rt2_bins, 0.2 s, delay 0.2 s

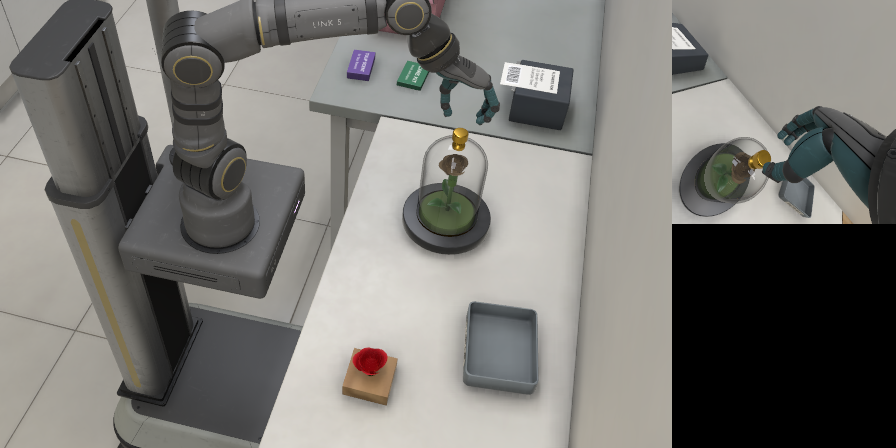R 475 82 1108, 0 0 -100, 100 7 0, 38, tips 13 14 104, 18 64 105, 3 65 105. Base. Camera 499 -865 1890, -16 64 -75, 97 25 1

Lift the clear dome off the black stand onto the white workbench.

0 128 127 115 128 128 128 134 128 128 128 128 128 128 128 128 128 128 128 128
